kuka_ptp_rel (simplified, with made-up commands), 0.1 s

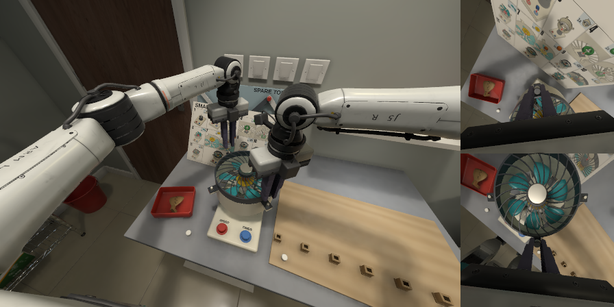R joints 105 22 -100 104 -78 82 -129, 408 -48 212, 0 1 -100, 49 -87 -1, 17. L joints 91 9 -84 47 -94 95 -105, 609 105 211, 1 0 -100, 60 -80 1, 17. Torso joints 390. Base. Head 10 42. Camera 152 15 585, 73 13 -67, 18 -98 0

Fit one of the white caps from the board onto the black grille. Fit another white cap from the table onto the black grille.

R: PTP_REL {A1 -0.28, A2 0.23, A3 -0.22, A4 0.34, A5 -0.37, A6 -0.27, A7 0.11}
R: GRIP(0.0)
L: PTP_REL {A1 -0.30, A2 0.00, A3 -0.10, A4 0.27, A5 -0.09, A6 -0.28, A7 0.26}
L: GRIP(0.3)
